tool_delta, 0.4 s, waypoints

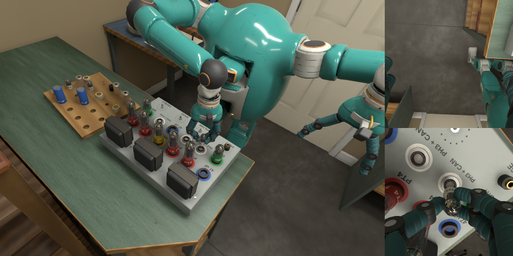R 89 528 455, 3 100 -1, 99 -3 12, 9, tips 0 -12 145, 12 14 146, -12 12 146. L 376 377 318, 0 100 0, -79 0 61, 126, tips 0 75 145, 12 -74 147, -12 -74 147. Base. Camera 650, 8 73 68, 99 -11 0

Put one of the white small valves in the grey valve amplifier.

R500500510500499500491t500523488i500479491m500482491 L500500500 B500500500
